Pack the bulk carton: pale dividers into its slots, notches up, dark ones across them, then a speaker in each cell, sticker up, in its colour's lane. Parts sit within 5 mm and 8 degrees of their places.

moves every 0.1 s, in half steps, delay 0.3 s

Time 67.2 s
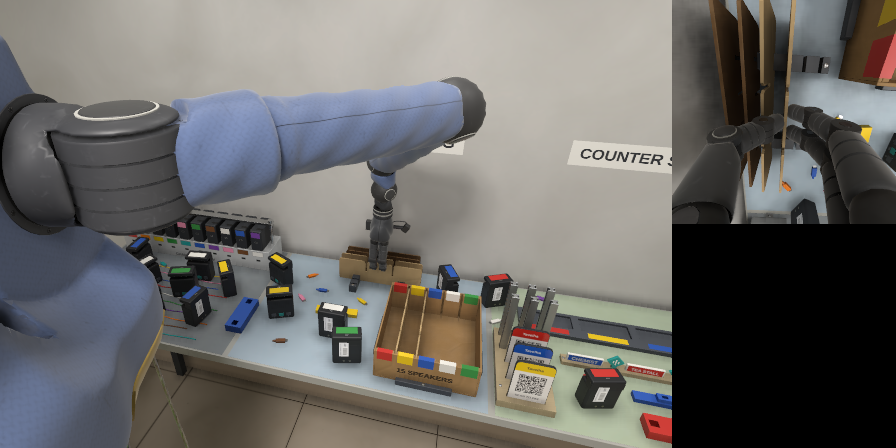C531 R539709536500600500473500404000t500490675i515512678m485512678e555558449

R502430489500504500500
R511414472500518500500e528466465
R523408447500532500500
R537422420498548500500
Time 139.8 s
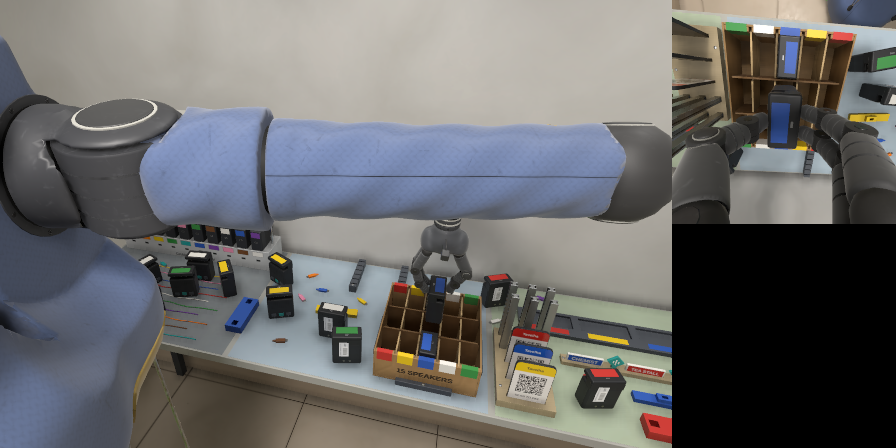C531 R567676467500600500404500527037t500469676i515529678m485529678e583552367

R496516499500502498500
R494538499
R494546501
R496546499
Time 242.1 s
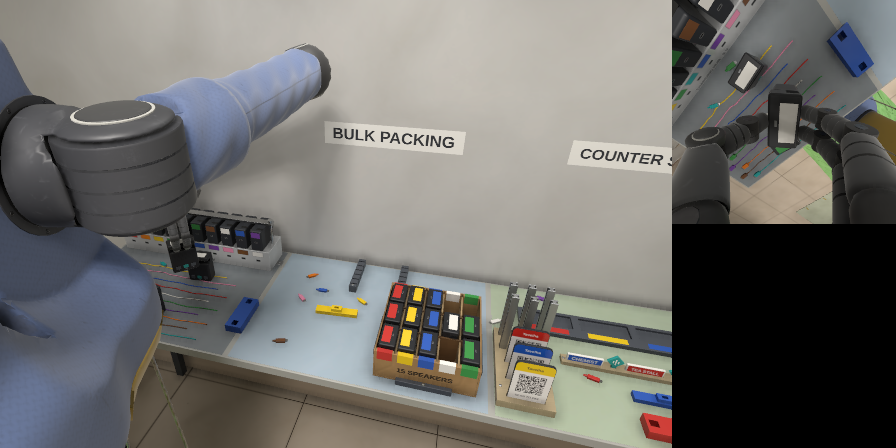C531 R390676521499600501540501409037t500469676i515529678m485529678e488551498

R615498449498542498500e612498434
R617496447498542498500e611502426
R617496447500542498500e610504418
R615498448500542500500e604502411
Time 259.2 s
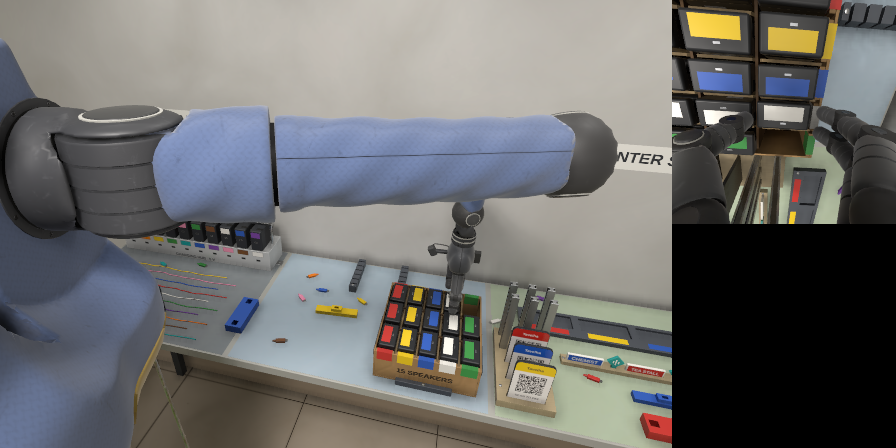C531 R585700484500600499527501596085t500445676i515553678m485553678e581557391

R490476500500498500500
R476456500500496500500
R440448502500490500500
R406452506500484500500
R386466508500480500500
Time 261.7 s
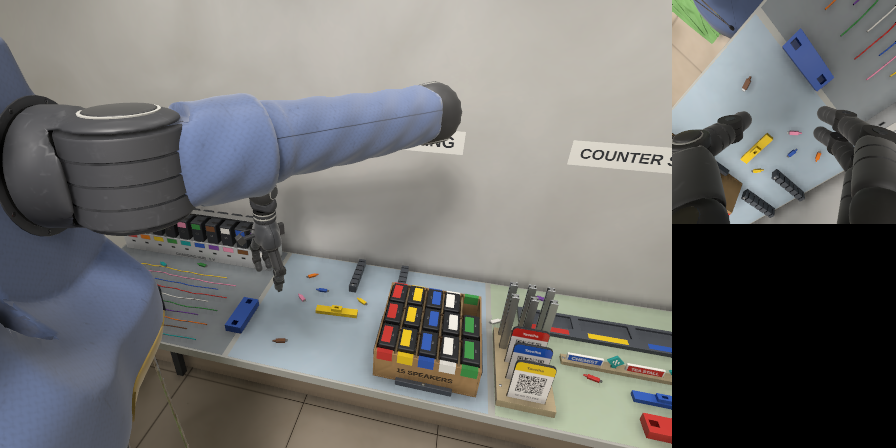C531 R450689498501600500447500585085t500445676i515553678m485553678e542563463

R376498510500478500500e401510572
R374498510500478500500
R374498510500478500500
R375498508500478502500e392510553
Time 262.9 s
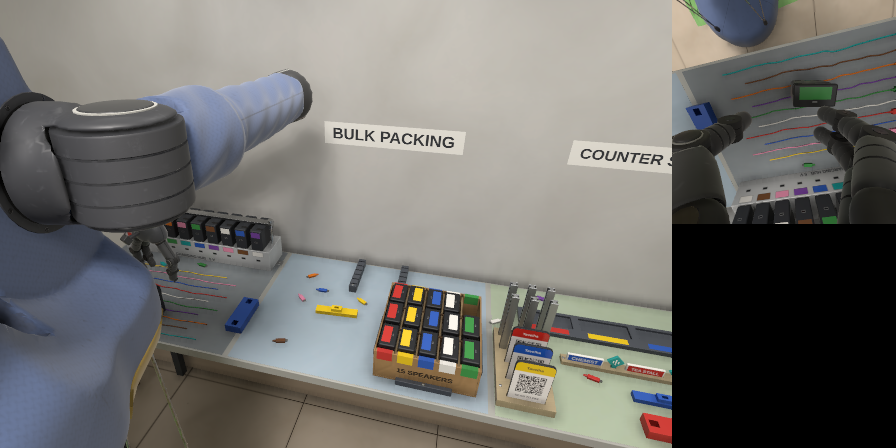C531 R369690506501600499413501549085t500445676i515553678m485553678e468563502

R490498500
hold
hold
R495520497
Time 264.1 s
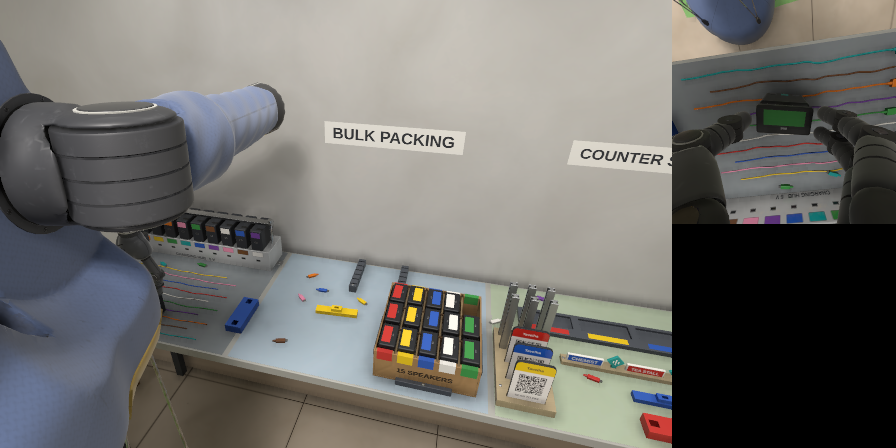C531 R360705507500600500411500545085t500445676i515553678m485553678e457573502

hold
Rt500504500i500496500m500496500
Rt500505500i500495500m500495500
Rt500505500i500495500
Rt500505500i500495500m500495500
Rt500505500i500495500m500495500
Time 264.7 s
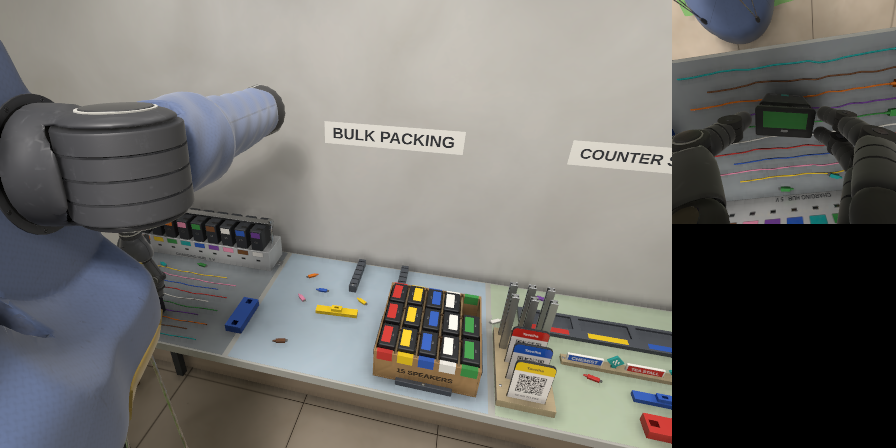C531 R360706507500600500411500545082t500447677i515552678m485552678e458574502

Rt500501500i500499500m500499500
Rt500505500i500497500m500497500
Rt500510499i500493499m500493499
R498494498t500513498i500490499m500491499
R500474498
R504446497t500513498i500489499m500489499
R517414495500502500500
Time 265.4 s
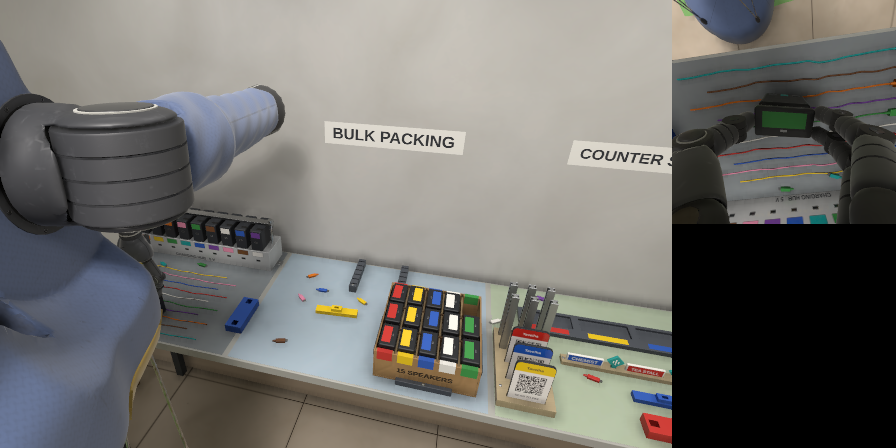C531 R360706507500600500411500545074t500451677i515548678m485548678e458574502

R535392494500506498500e547432502
R563396491500512498500e572428495
R592414490500516500500e599440485
R614444488500518500500e615462474
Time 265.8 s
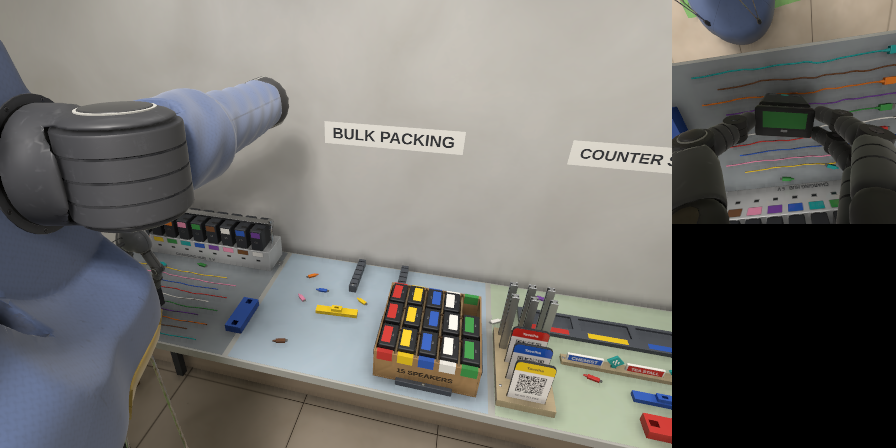C531 R363692506500600500411500546073t500452676i515548678m485548678e464563503

R624466487498520498500e622474464
R627484486498522498500
R625494484498522498500
R627500484498522498500
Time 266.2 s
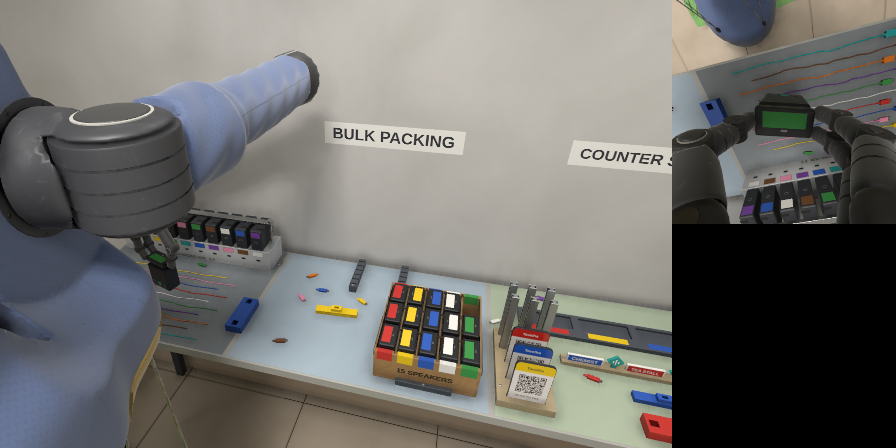C531 R381677505499600501417499555073t500452676i515548678m485548678e482554500

R627496486500522498500
R627496484500522498500
R627496484500522498500
R627496486500522498500
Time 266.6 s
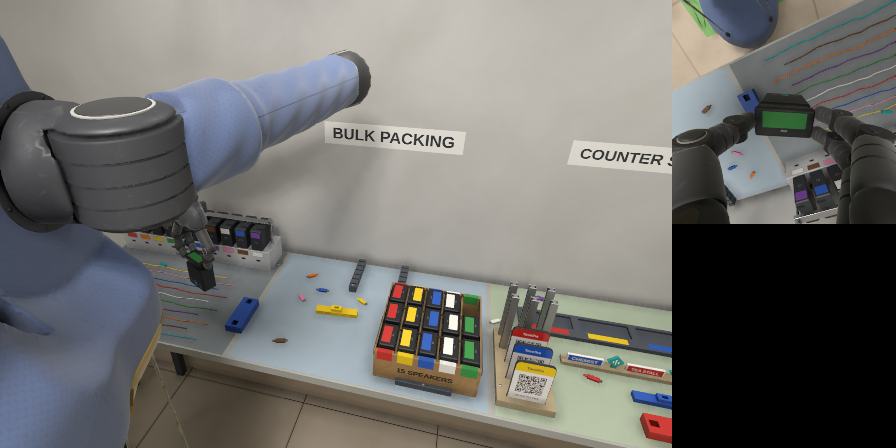C531 R410676502499600500427500568073t500452676i515548678m485548678e510553488

R627498486500522498500
R627498484500522498500
R627496484500522500500
R627496486500522500500
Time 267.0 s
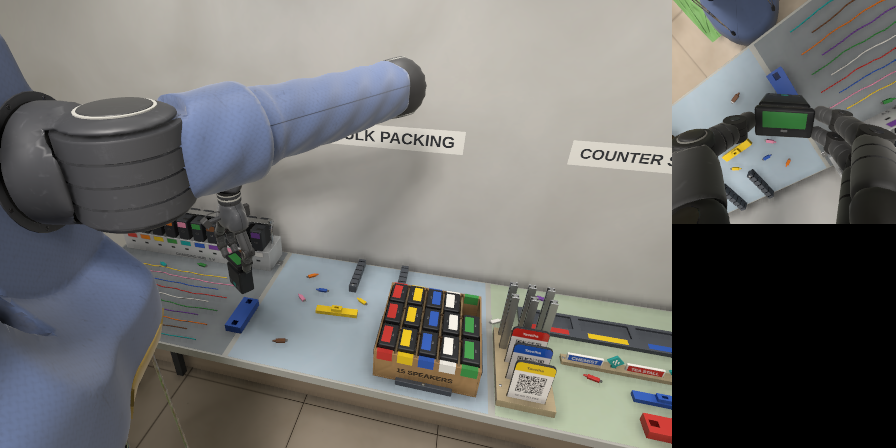C531 R442676498500600500441500581073t500452676i515548678m485548678e541554465

R627496486500522498500
R627496486500520498500
R626496486500520498500
R627496486500522498500
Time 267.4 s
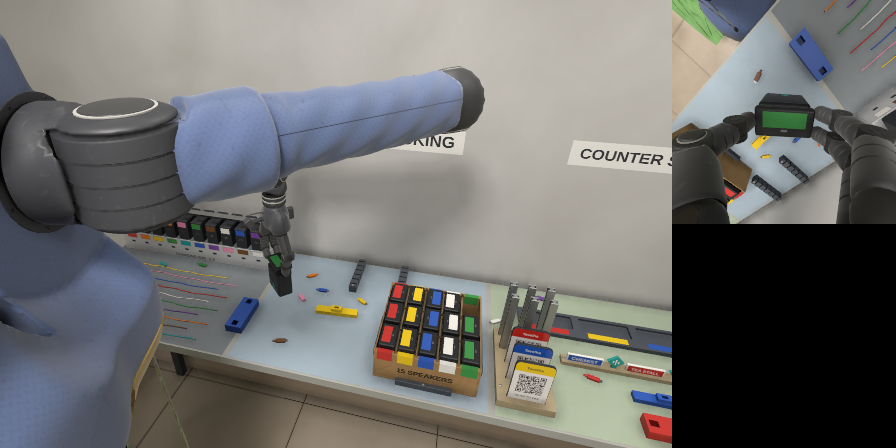C531 R471676495499600500456500590073t500452676i515548678m485548678e560554441

R629494486502522498500
R627494486502522498500
R627496486500522498500
R627496486500522498500
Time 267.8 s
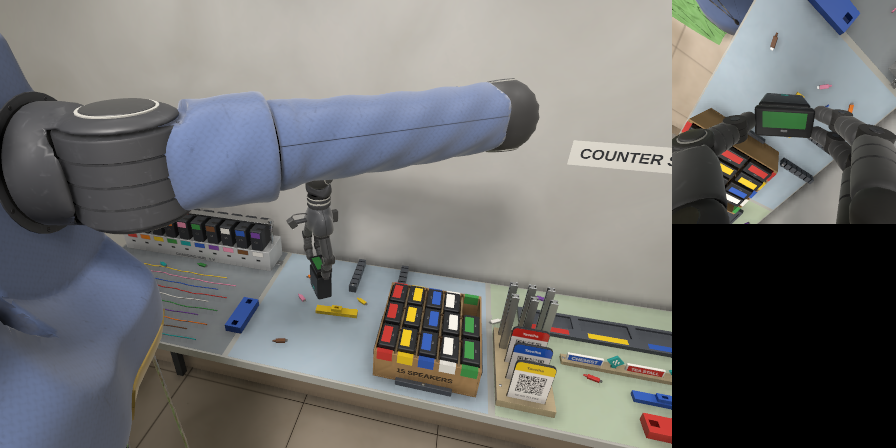C531 R499676491499600500471500596073t500452676i515548678m485548678e573554418

R627496486500522498500
R627496484500522500500
R627494486502522500500
R629494486502522498500
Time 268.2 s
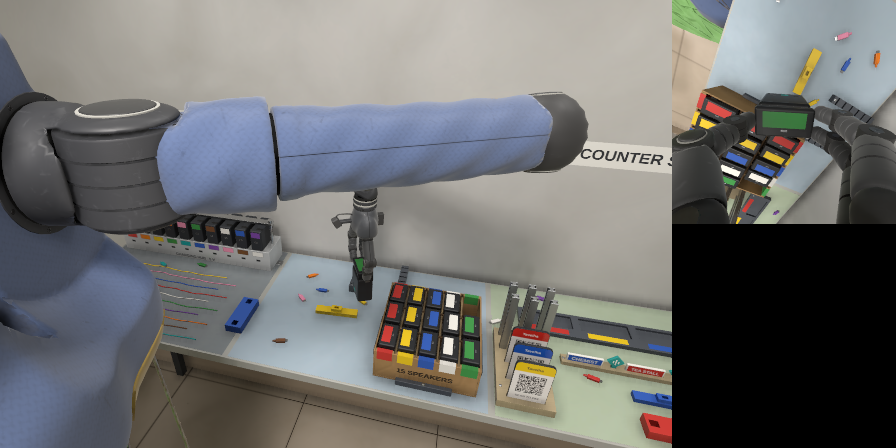C531 R528676488500600499487500599073t500452676i515548678m485548678e579553399

R627496484500522498500
R627496486500522498500
R626494486502522498500
R625494484501522496500
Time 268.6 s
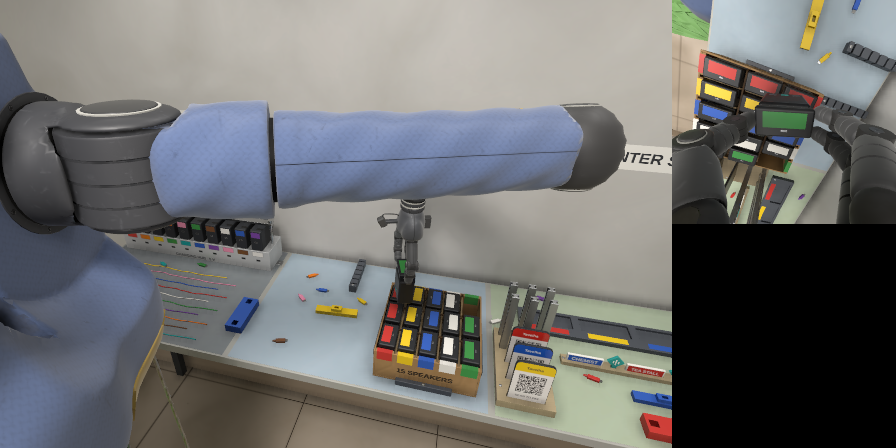C531 R557676485499600500504500600073t500452676i515548678m485548678e582553385

R617494486502520498500
R592496490500514498500
R561496491500510498500
R528494497
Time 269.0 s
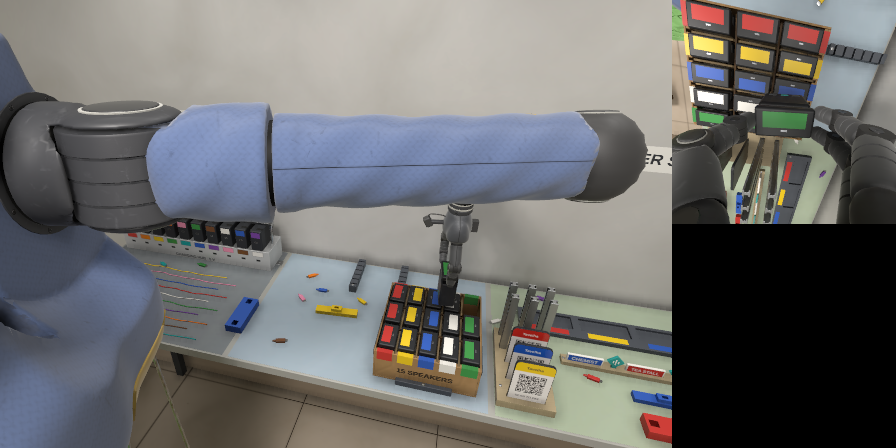C531 R585676482499600500520500598073t500452676i515548678m485548678e582553379

R508494497502502498500
R496494499
hold
R496494499500500498500
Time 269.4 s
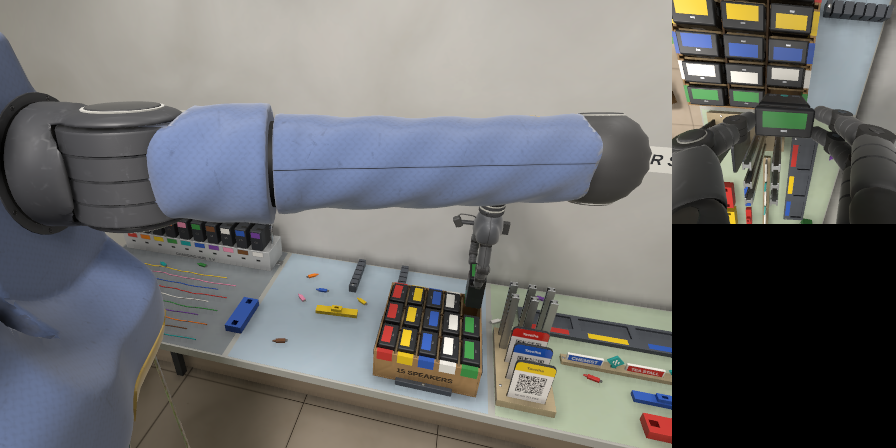C531 R597676481499600500527500596073t500452676i515548678m485548678e582553379

hold
R496506499
R495524497498500500500
R495536497
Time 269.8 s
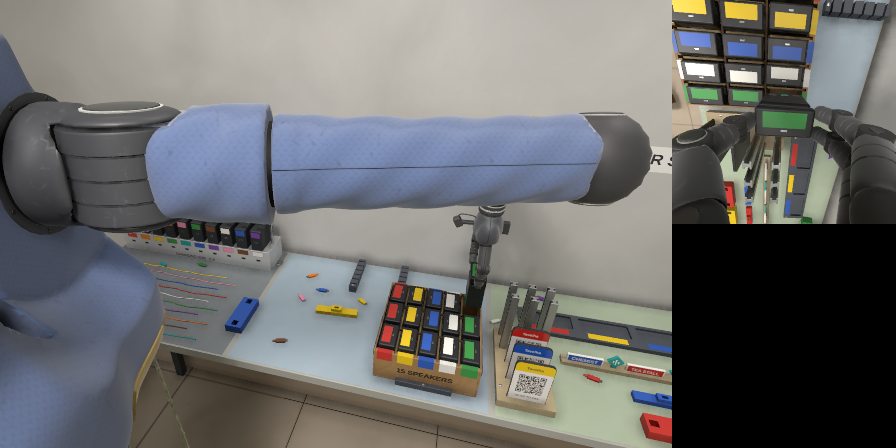C531 R597675480500600500527500596073t500452676i515548678m485548678e582553379

R498540498
R497544496
R497548496
R497548496
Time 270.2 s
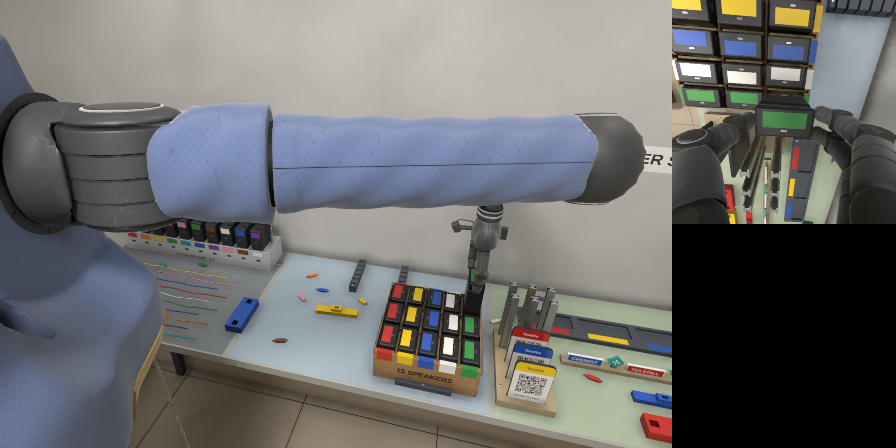C531 R597682480500600499527501596073t500452676i515548678m485548678e582555382

R497548496
R498540498
R498526498
R497514496
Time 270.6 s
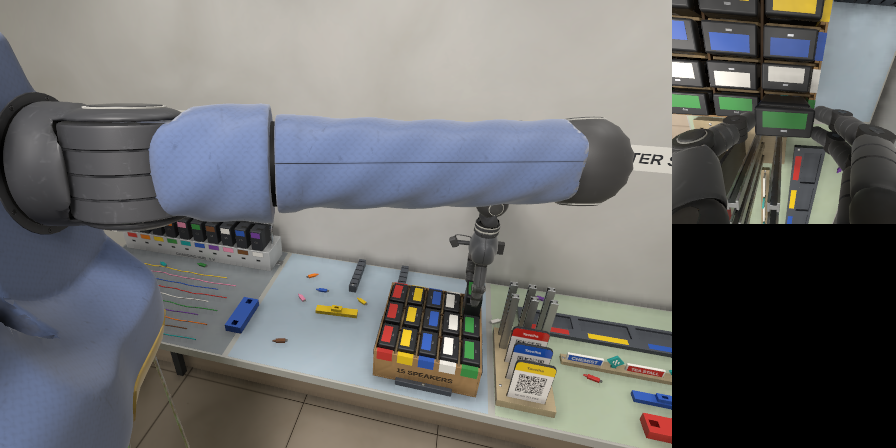C531 R597694480500600499527501596073t500452676i515548678m485548678e581558386

hold
hold
hold
Rt500509499i500492499m500492499
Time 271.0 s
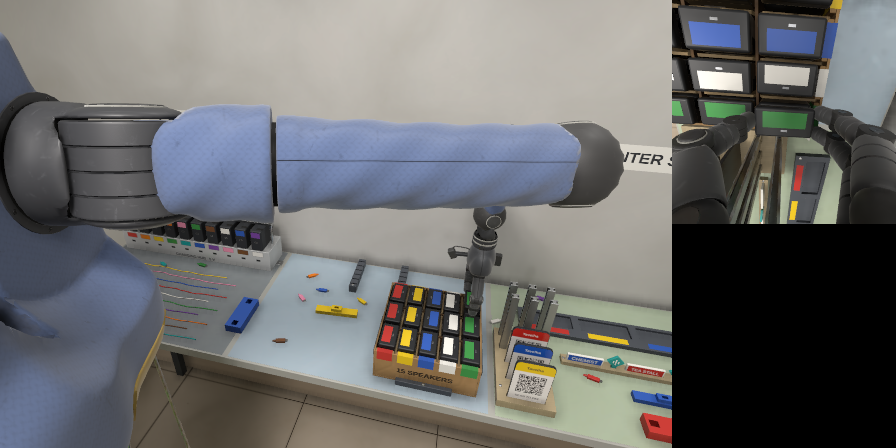C531 R597700480500600499527501596073t500452676i515548678m485548678e581559387

R498494498t500503500i500497500m500497500
R498492498t500499500i500501500m500501500
R498488498t500498500i500502500m500502500
R498472498t500497500i500504500m500504500
R498452498t500495500i500505500m500505500
R497424496t500488500i500511500m500511500
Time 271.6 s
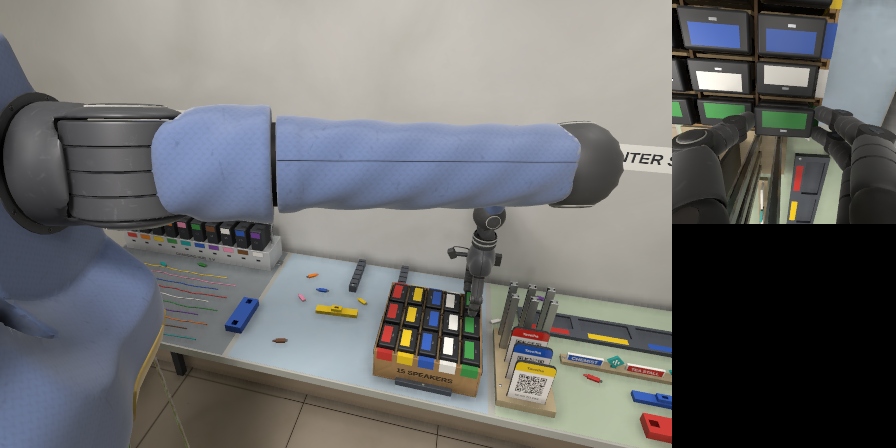C531 R597700480500600499527501596076t500450677i515549678m485549678e581559387

R493402495
R486388490
R475388482
R458396469
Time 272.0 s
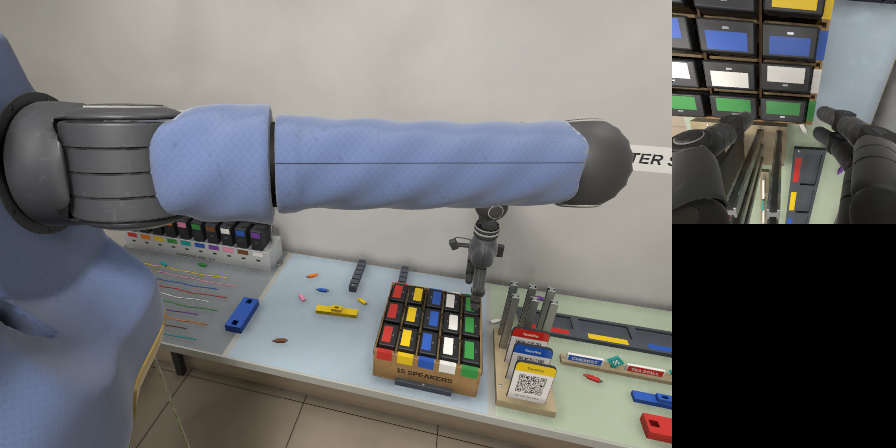C531 R597687480500600499527500596091t500443677i515556678m485556678e582555381

R442408457
R428432448
R423456444
R435478454500500502500
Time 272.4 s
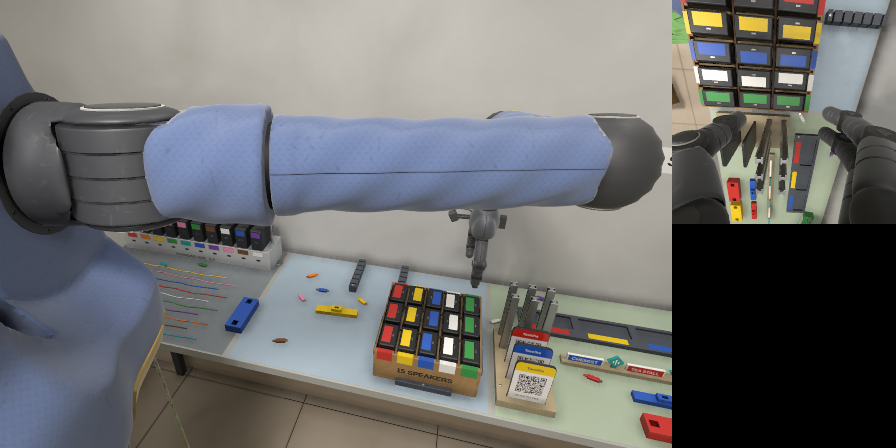C531 R590665475501600500527500596099t500438677i515560678m485560678e583550369

R454490467
R475498482
R489500494
hold
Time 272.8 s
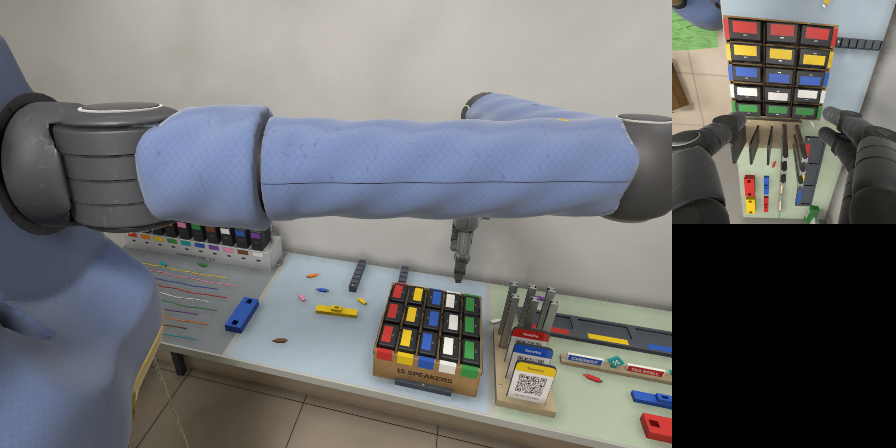C531 R577657466501600501527499596100t500438677i515560678m485560678e583548361

hold
hold
hold
R495494497
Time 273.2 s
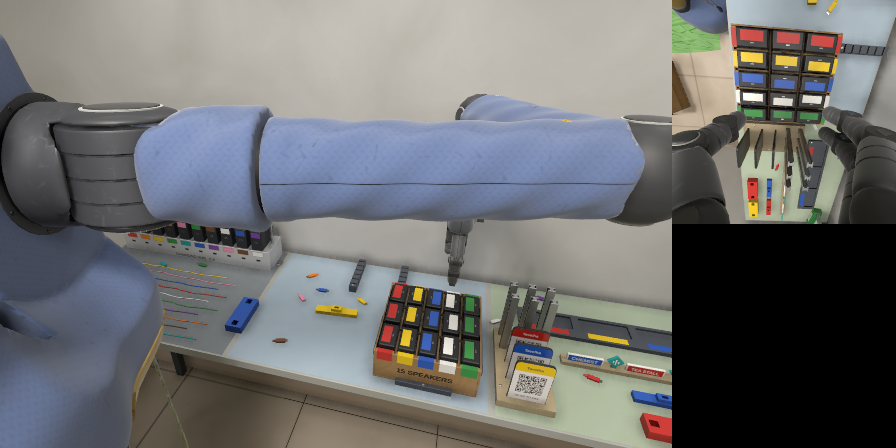C531 R575657464500600500527500596100t500438677i515560678m485560678e583548359

R495494497
hold
hold
hold
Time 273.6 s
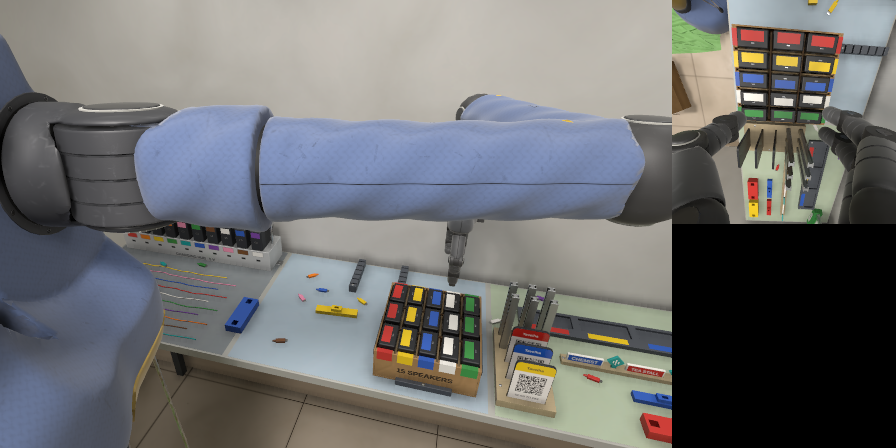C531 R574657464500600500527500596100t500438677i515560678m485560678e583548359

hold
hold
hold
hold
